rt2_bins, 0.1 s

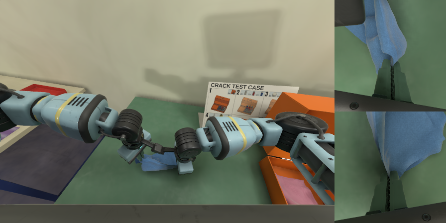R 335 -54 39, 5 3 -100, 99 11 5, 2. L 349 111 95, 1 0 -100, -82 57 0, 2. Base. Head 0 44. Camera 148 0 549, 72 0 -70, 0 -100 0

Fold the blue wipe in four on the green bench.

0 128 128 128 128 128 128 249 128 128 128 128 128 128 252 128 128 128 128 128
